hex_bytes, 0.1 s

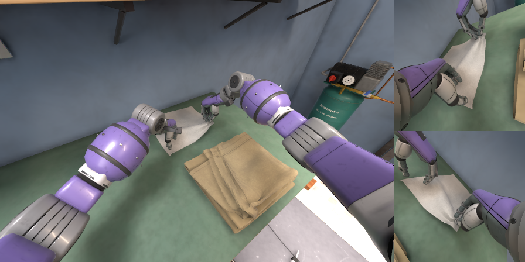R 55 429 551, -1 100 1, -83 -1 56, 0, tips 17 43 122, 23 58 126, 3 54 125, -13 51 122. L -102 458 444, 0 100 0, -14 0 -99, 41, tips 15 -19 125, 21 -75 126, 4 -75 126, -12 -75 121. Base. Head -18 42. Camera 497, 0 67 74, 100 0 0

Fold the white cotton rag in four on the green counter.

800800800800800800FFF80080080080080080080080080080080080080180484380080080081A800800800800800800800800800800800800800800800800800
